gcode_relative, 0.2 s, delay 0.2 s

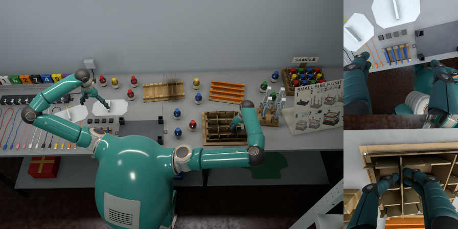R 423 -459 63, -2 9 -100, -28 96 9, 7, tips 0 -12 145, 12 12 146, -12 12 147. L 294 326 249, 0 0 -100, 0 -100 0, 126, tips 0 75 145, 12 -74 147, -12 -74 147. Base. Camera -524 -407 1551, 54 19 -82, 26 -96 -5

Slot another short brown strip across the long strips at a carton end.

T1 G91 G1 X6.9 Y16.1 Z24.7 A0.0 B0.0 C0.0 S8.0
